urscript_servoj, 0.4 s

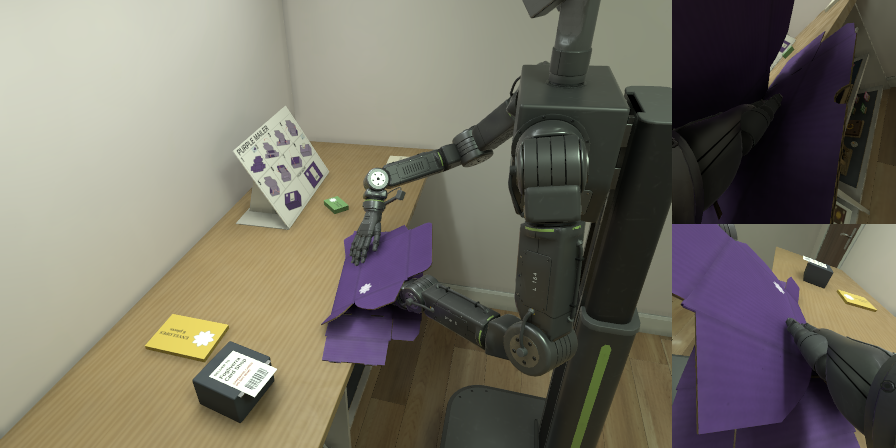R joints 32 34 -51 81 83 -66 -37, 436 -106 833, -36 10 -93, 37 93 -5, 25, tips 46 87 62, 22 121 81, 4 129 85, -15 121 82, -34 103 71. L joints -10 19 -34 101 13 -29 -3, 381 37 767, 22 -17 -96, -76 59 -27, 25, tips 46 -87 63, 23 -120 81, 4 -129 85, -15 -121 82, -33 -103 71. Torso joints 815. Base. Camera 145 979 1629, 31 -79 -53, -94 -32 -7
servoj([0.5567, 0.5851, -0.8908, 1.4165, 1.4568, -1.1515, -0.6509]) # right
rq_move(176) # right
set_thumb([0.046, 0.087, 0.062]) # right
set_index([0.022, 0.121, 0.081]) # right
set_middle([0.004, 0.129, 0.085]) # right
set_ring([-0.015, 0.121, 0.082]) # right
set_little([-0.034, 0.103, 0.071]) # right
servoj([-0.1660, 0.3397, -0.6000, 1.7565, 0.2268, -0.5041, -0.0592]) # left
rq_move(176) # left
set_thumb([0.046, -0.087, 0.063]) # left
set_index([0.023, -0.120, 0.081]) # left
set_middle([0.004, -0.129, 0.085]) # left
set_ring([-0.015, -0.121, 0.082]) # left
set_little([-0.033, -0.103, 0.071]) # left
set_torso([0.815])
set_base([0.000, 0.000, 0.0000])

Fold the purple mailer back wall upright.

servoj([0.6388, 0.5584, -0.9255, 1.3772, 1.4322, -1.2466, -0.6292]) # right
rq_move(225) # right
set_thumb([0.047, 0.087, 0.063]) # right
set_index([0.023, 0.106, 0.095]) # right
set_middle([0.002, 0.113, 0.099]) # right
set_little([-0.034, 0.103, 0.072]) # right
servoj([-0.1411, 0.3345, -0.6168, 1.7351, 0.2351, -0.5725, -0.0624]) # left
rq_move(222) # left
set_index([0.023, -0.116, 0.087]) # left
set_middle([0.010, -0.105, 0.103]) # left
set_ring([-0.015, -0.118, 0.086]) # left
set_torso([0.814])
set_base([0.000, 0.000, -0.0001])
